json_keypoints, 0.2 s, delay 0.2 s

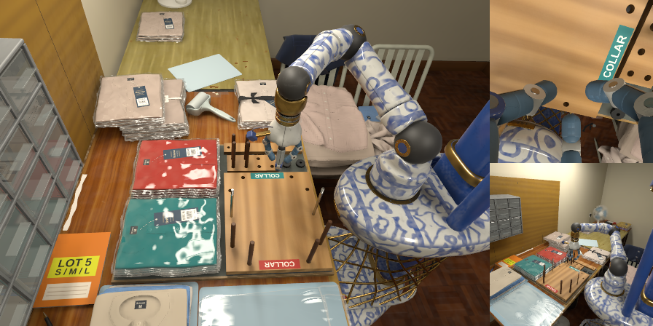R 409 -40 192, -1 2 -100, -31 -95 -1, 30, tips 0 -23 146, 20 11 146, -20 11 147. Base. Camera 609 549 856, -12 -66 -74, -99 11 5
{"arm": {"points": [409.6, -42.2, 311.6, 416.7, -16.6, 192.0, 401.1, -64.0, 191.3], "thumb": [0.0, -23.0, 146.4], "index": [19.7, 11.4, 146.4], "middle": [-20.0, 11.4, 146.6]}, "base": [0.0, 0.0, 0.000]}

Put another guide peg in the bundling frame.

{"arm": {"points": [467.6, -141.5, 307.7, 475.3, -117.2, 187.8, 459.8, -164.7, 187.6], "thumb": [0.0, -22.5, 146.4], "index": [19.3, 11.1, 146.4], "middle": [-19.9, 11.0, 146.7]}}
